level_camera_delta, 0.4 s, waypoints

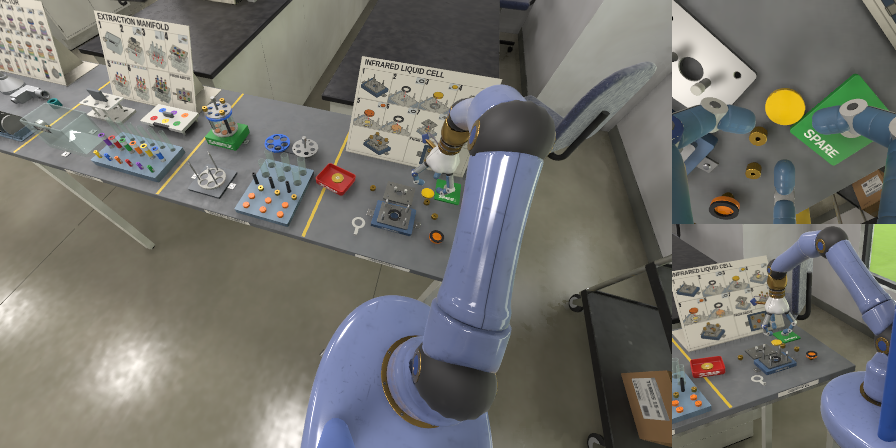R 303 654 555, -1 100 -1, 100 1 -8, 48, tips 0 -32 133, 28 16 133, -27 16 132. Base. Camera 702, 0 85 53, 100 0 0

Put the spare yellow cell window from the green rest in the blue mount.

R500507499501401501500t500500500i500500500m500500500 B500500500
